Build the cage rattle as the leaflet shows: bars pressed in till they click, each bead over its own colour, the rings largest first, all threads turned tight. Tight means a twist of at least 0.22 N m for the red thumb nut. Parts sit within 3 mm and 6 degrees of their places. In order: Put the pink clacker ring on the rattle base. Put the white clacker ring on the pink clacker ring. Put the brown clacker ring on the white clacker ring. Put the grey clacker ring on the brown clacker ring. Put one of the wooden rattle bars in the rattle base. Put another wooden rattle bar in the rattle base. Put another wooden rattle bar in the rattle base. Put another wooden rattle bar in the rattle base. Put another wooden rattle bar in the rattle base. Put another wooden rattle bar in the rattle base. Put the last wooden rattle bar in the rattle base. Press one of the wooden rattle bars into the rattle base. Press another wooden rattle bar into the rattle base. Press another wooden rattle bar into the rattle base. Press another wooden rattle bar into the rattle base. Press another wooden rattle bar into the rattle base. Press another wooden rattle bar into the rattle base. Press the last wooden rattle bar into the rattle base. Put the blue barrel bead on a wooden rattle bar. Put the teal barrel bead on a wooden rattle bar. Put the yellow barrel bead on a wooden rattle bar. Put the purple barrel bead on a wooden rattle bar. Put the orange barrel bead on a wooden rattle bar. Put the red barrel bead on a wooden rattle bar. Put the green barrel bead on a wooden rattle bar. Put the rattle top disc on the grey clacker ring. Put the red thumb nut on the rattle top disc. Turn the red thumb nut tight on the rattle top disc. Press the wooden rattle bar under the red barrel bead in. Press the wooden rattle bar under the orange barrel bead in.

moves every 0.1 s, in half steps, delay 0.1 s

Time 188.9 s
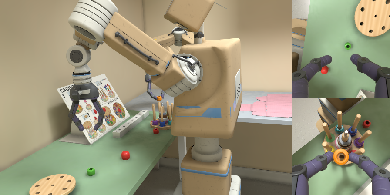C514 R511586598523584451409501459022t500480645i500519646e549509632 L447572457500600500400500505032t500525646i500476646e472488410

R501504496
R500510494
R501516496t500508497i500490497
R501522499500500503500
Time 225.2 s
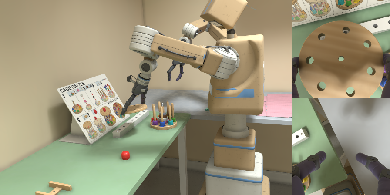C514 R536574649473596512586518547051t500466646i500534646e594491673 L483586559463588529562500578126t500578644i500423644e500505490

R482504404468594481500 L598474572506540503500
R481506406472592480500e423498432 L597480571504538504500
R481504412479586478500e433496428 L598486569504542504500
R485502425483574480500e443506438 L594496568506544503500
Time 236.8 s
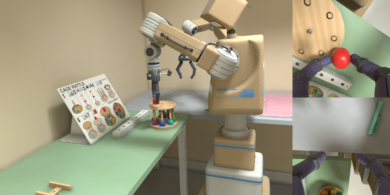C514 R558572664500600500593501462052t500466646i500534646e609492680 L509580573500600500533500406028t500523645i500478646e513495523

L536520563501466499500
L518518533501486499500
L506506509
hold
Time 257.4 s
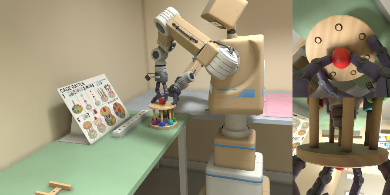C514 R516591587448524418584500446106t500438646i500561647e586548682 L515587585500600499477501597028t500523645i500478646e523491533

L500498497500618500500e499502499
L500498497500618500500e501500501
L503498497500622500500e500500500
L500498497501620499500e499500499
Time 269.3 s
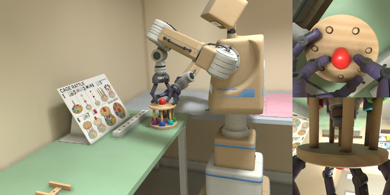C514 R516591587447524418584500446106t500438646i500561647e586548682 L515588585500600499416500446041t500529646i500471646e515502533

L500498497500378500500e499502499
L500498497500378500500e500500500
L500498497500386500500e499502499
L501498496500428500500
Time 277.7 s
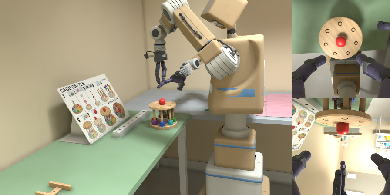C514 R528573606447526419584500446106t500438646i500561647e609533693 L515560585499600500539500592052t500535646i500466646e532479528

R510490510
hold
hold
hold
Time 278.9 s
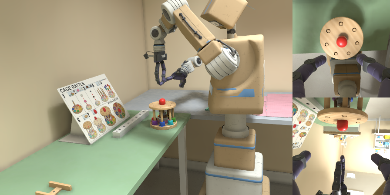C514 R529572608448526419584500446106t500438646i500561646e611533693 L514562582499600500539500592059t500538646i500463647e529478523

L470514392t500519500
L468516386t500510499
L469516385
L469516385
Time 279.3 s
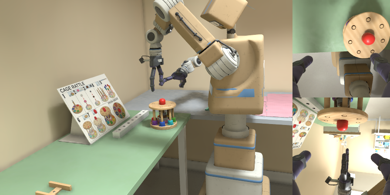C514 R529572608448526419584500446106t500438646i500561646e611533693 L507565560500600501539500592104t500561646i500440647e521477502

L470514386e467520406
L468516384e466532402
L466516382e470542401
L468516386e484538406
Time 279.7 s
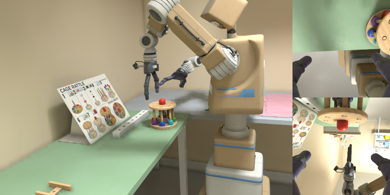C514 R529572608448526419584500446106t500438646i500561646e611533693 L500569536500600501539499592105t500561646i500439647e515482480

L469514391e498530415
L474512405e507522432
L481510426
R501498499 L489504460
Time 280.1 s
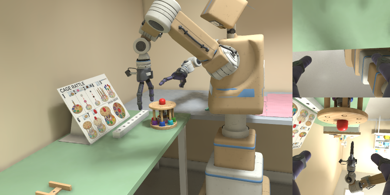C514 R529572607448526419584500446106t500438646i500561646e611533693 L494572515500600501539499592105t500561646i500439647e516488464

L497498486
L501496499
hold
hold
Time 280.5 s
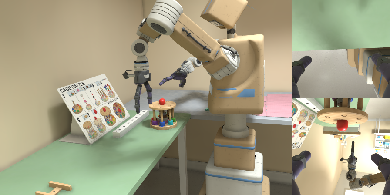C514 R529572607448526419584500446106t500438646i500561646e611533693 L493572511500600500539500592105t500561646i500439647e517488463

hold
hold
L500496500
hold
hold
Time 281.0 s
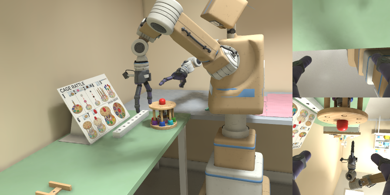C514 R529572607448526419584500446106t500438646i500561646e611533693 L493572512500600500539500592105t500561646i500439647e517488464

L503498500
hold
B498500500
B494500500
B492500500
B494501500
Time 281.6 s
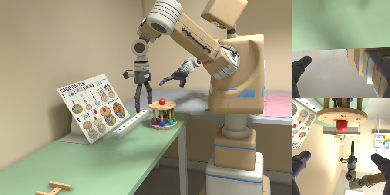C514 R530572607448526419584500446106t500438646i500561646e613533692 L494572511500600500539500592105t500561646i500439647e518488463

B498510500
B500525501
B500540502
B500551503
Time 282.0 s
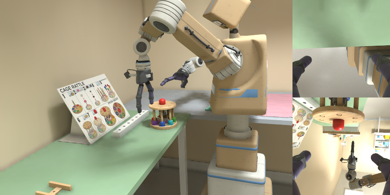C514 R529572601448526418584500446106t500438646i500561646e608533683 L493572505500600499539501592105t500561646i500439647e515488454

B500554503
B500549502
B499539502
B499522502
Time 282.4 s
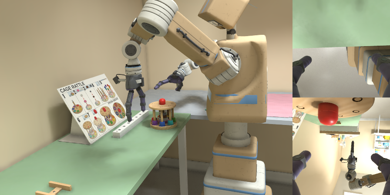C514 R520572579449526418585500447106t500438646i500561646e601533665 L484573483500600500538500592105t500561646i500439647e508488435

B503509501
B511501500
B518500500
B519500500
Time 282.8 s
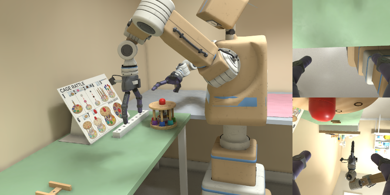C514 R516572578449526418585500447106t500438646i500561646e596533665 L482572482499600500538500592105t500561646i500439647e504488435

B513500500
hold
hold
hold
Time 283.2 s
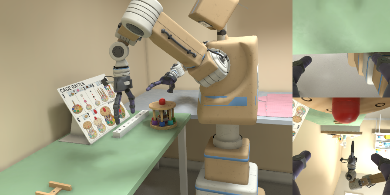C514 R512572579449526418585500447106t500438646i500561646e593533666 L477572483500600500538500593105t500561646i500439647e501488435

hold
hold
hold
hold
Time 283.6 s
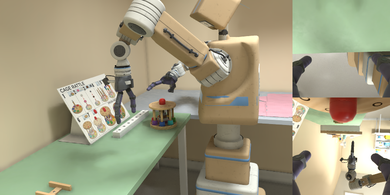C514 R512572579449526418585500447106t500438646i500561646e593533666 L477572483500600500538500593105t500561646i500439647e501488436

hold
hold
hold
R491498506531496483500
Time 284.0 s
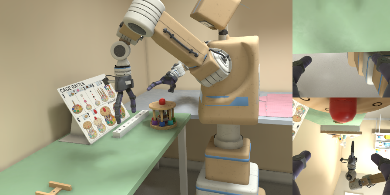C514 R512572579449526418585500447106t500438646i500561646e593533666 L477572483500600500538500593105t500561646i500439647e501488436

R483500514566490467500
R476498521581490460500e407364451
R473498524584492457500e388352416
R474500522584492457500e380356380
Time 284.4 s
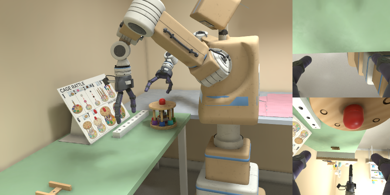C514 R508574584467573440589503454106t500438646i500561646e576509657 L477572483500600500538500593105t500561646i500439647e501488436

R476500521585492459500
R477502519585492459500
R479502515580492461500
R487500507551494475500
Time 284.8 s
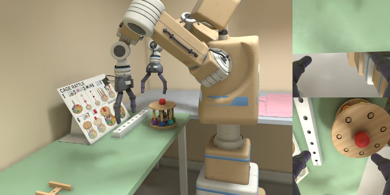C514 R503576589496599490592500461106t500438646i500561646e554489623 L477572483500600500538500593105t500561646i500439647e501488436

R497496503521498490500
R504498507507500499500
R504498504
hold
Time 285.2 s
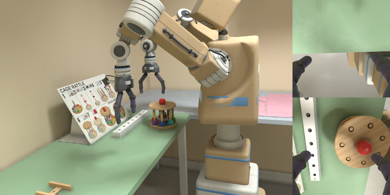C514 R503576590500600500593500462106t500438646i500561646e551488615 L477572483500600500538500592105t500561646i500439647e501488436

hold
hold
Rt500505502i500498501
Rt500530507i500486506
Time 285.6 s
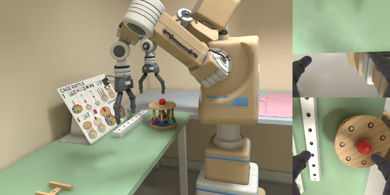C514 R502576590500600500593500462104t500440647i500560647e551488614 L477572483500600500538500593105t500561646i500439647e501488435

Rt500556506i500465509
Rt500573493i500454507
Rt500570478i500466504
Rt500545479
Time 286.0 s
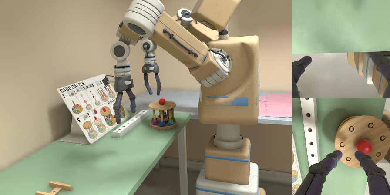C514 R502576590500600500593500462000t500515646i500525657e551488614 L477572483500600500538500593105t500561646i500439647e501488436

hold
Rt500511492i500489499
Rt500505495i500478491
Rt500491500i500472475
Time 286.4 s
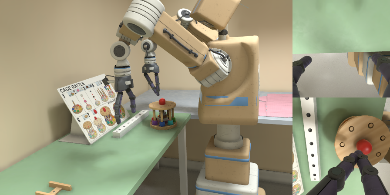C514 R502576590500600500593500462000t500520644i500529657e551488614 L477572483500600500538500593105t500561646i500439647e501488436

Rt500481502i500480459
Rt500481502i500486460
Rt500485503i500488469
Rt500493500i500500485
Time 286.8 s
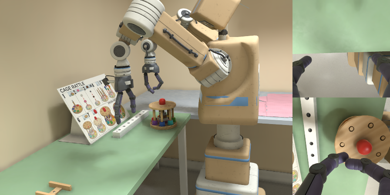C514 R502576590500600500593500462000t500502645i500512616e551488614 L477572483500600500538500593105t500561646i500439647e501488436

Ri500501494
Rt500498501i500500496
R503514500
R504540499i500499499
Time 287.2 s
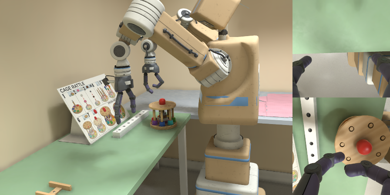C514 R502577590500600500593500462000t500498645i500513609e551488615 L477572483500600500538500593105t500561646i500439647e501488436

R503558497t500501500
R501554499i500499499
R503540500t500501501i500499499
R504528501
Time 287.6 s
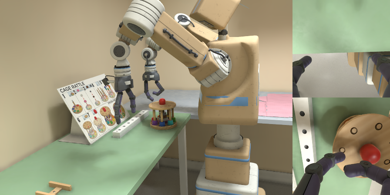C514 R502588589500600501593500462000t500499646i500512609e547495616 L477572483500600500538500593105t500561646i500439647e501488436

R504518501
R501514501
R504514501
hold
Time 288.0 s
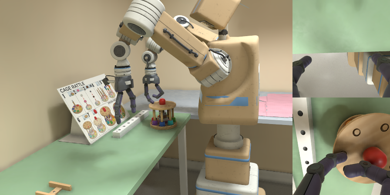C514 R502590590499600501592501462000t500503644i500511608e546496616 L477572483500600500538500593105t500561646i500439647e501488436

R507506499
R508498500t500496503
R508482500t500495503
R506464500t500496503e511478492
R504450499t500499501
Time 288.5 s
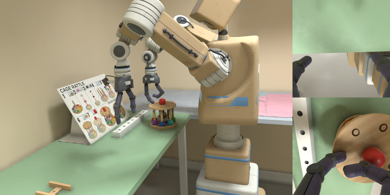C514 R502588589500600500593500462000t500499646i500511608e547494616 L477572483500600500538500593105t500561646i500439647e501488436

R506444500t500501500
R504454501t500502499
R501476501
R501492501
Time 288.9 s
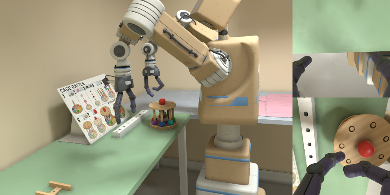C514 R502578589500600500593501462000t500500647i500511608e550489615 L477572483500600500538500593105t500561646i500439647e501488436

hold
hold
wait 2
R506498503
hold
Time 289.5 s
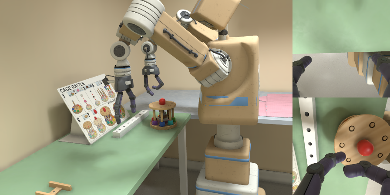C514 R502578589500600500593500462000t500500646i500511608e550489615 L477572483500600500538500593105t500561646i500439647e501488436

hold
hold
R513498510500534500500
R525498520500568500500
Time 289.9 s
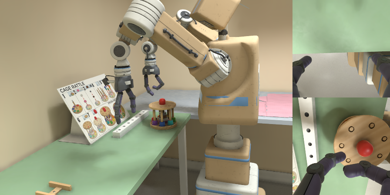C514 R503578590500600500592500460000t500500646i500511608e551489616 L477572483500600500538500593105t500561646i500439647e501488435

R531498526499582501500
R531498526499584501500
R531498526500584500500e512506533
R528498523500578500500e511504526
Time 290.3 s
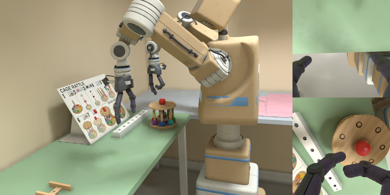C514 R508578595499600500554500416000t500500646i500511608e554491625 L477572483500600500538500593105t500561646i500439647e501488435

R518498513499548499500
R508500506499518499500
R504498501
hold
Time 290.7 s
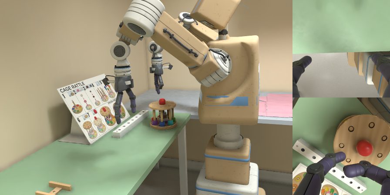C514 R511578597500600500527500404000t500500646i500511608e555491627 L477572483500600500538500593105t500561646i500439647e501488435

R503502500
R504524501
R503546503
R503548503
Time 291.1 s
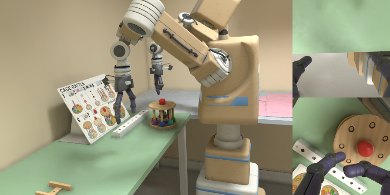C514 R511582597500600500527500404000t500500646i500511608e553494628 L477572483500600500538500593105t500561646i500439647e501488435

R504538501
R504526501
R503518500
R501512501
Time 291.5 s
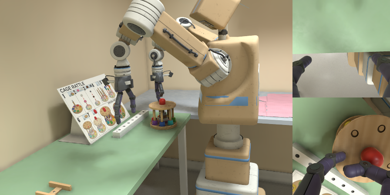C514 R511589598500600500527500404000t500501646i500511608e551498629 L477572483500600500538500593105t500561646i500439647e501488435

R504514501
Rt500497502
hold
R504502496
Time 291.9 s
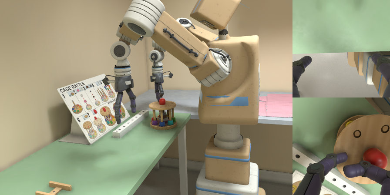C514 R511590598500600500527500404000t500503644i500511608e551498630 L477572483500600500538500593105t500561646i500439647e501488436

R506490494t500495503
R504474496t500495503
R504458499t500497502
R503446500t500501500
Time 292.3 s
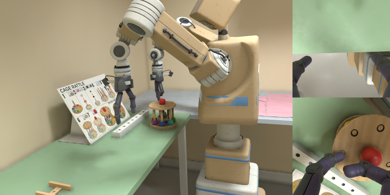C514 R511585598500600500527500404000t500498647i500511608e553496629 L477572483500600500538500593105t500561646i500439647e501488435

R503446500
R503464500t500502499
hold
hold
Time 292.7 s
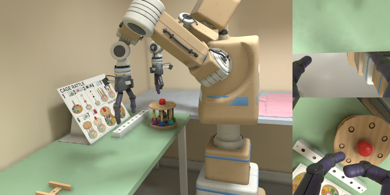C514 R511578597500600500527500404000t500500646i500511608e555492628 L477572483500600500538500593105t500561646i500439647e501488435

hold
R525494531500488500500e524490519
R549488561500474500500
R568482587500464500500
